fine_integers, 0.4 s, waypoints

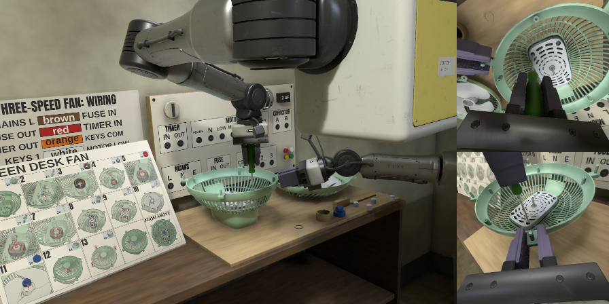R 405 -156 133, 74 62 -26, 65 -76 0, 16. L 459 -87 193, 1 0 -100, 64 77 1, 21. Base. Camera -314 591 431, 77 -60 -20, -62 -78 -6
40478,-15607,13310,-20763,-7606,-15845,1573,45912,-8661,19340,10600,29502,57,2062,0,0,0

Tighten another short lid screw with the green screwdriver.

40504,-15549,13309,-20764,-7618,-15847,883,45828,-8581,19141,15361,27415,-7,1293,0,3,0
